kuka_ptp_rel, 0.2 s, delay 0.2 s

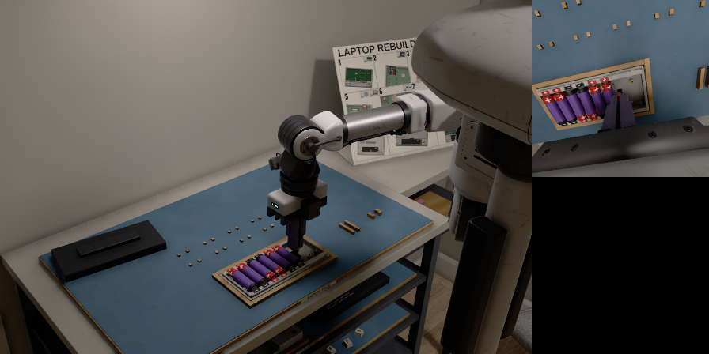R joints 51 91 -92 134 -91 88 72, 577 96 49, 1 0 -100, 19 -98 0, 4. Torso joints 653. Camera -206 634 732, 75 -45 -50, -51 -86 1

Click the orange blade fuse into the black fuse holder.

PTP_REL {A1 -0.14, A2 -0.34, A3 -0.85, A4 -0.34, A5 -0.76, A6 -0.38, A7 -0.17}
GRIP(0.0)
